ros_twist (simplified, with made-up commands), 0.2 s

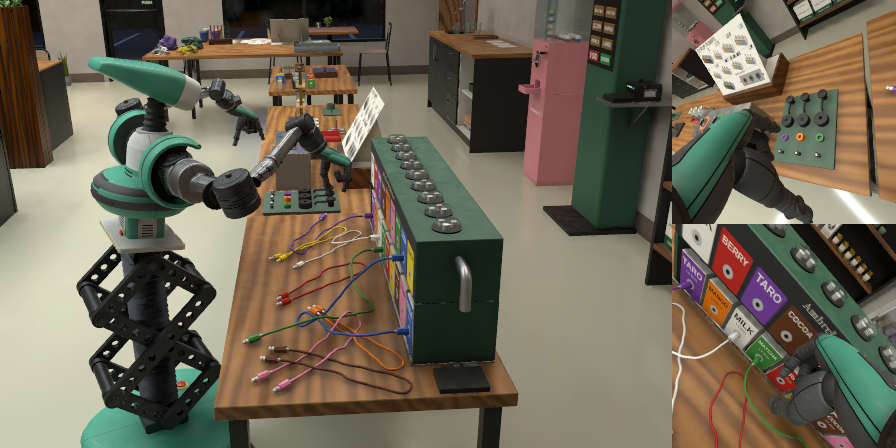R 470 -331 263, 1 -1 -100, 98 -18 1, 14, tips 15 27 124, 15 67 125, 6 43 74, -10 40 66, -22 39 60. L 468 332 263, 1 0 -100, -99 -17 -1, 72, tips 15 12 123, 15 -106 124, 6 -43 75, -10 -40 67, -22 -39 59. Base. Camera -422 -1988 875, 44 82 -36, 88 -48 -2

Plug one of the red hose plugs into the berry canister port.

right_twist: {linear: {x: 0.000, y: 0.000, z: 0.000}, angular: {x: 0.00, y: 0.00, z: 0.00}}
right_gripper: {position: 0.014}
right_thumb: {thumb_x: 0.000, thumb_y: 0.000, thumb_z: 0.000}
right_index: {index_x: 0.000, index_y: 0.000, index_z: 0.000}
right_middle: {middle_x: 0.000, middle_y: 0.000, middle_z: 0.000}
right_ring: {ring_x: 0.000, ring_y: 0.000, ring_z: 0.000}
right_little: {little_x: 0.000, little_y: 0.000, little_z: 0.000}
left_twist: {linear: {x: 0.000, y: 0.000, z: 0.000}, angular: {x: 0.00, y: 0.00, z: 0.00}}
left_gripper: {position: 0.071}
left_thumb: {thumb_x: 0.000, thumb_y: 0.000, thumb_z: 0.000}
left_index: {index_x: 0.000, index_y: 0.000, index_z: 0.000}
left_middle: {middle_x: 0.000, middle_y: 0.000, middle_z: 0.000}
left_ring: {ring_x: 0.000, ring_y: 0.000, ring_z: 0.000}
left_little: {little_x: 0.000, little_y: 0.000, little_z: 0.000}
cmd_vel: {linear: {x: 0.000, y: -0.014}, angular: {z: -0.03}}
